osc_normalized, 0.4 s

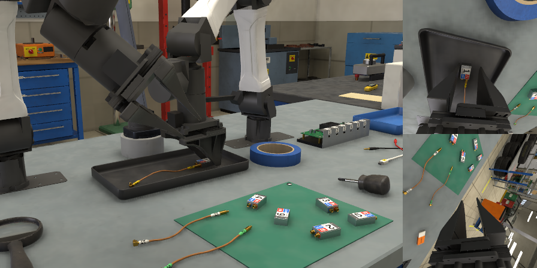R 424 -126 172, 44 62 -65, 18 65 74, 28. L 174 79 21, 1 4 -100, 100 5 1, 42. Camera 887 -392 298, -82 51 -25, 53 85 0

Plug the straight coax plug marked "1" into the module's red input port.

[0.000, 0.000, 0.000, 0.000, 0.000, 0.000, 0.24, 0.006, 0.015, 0.328, -0.035, -0.011, -0.008, -0.12]
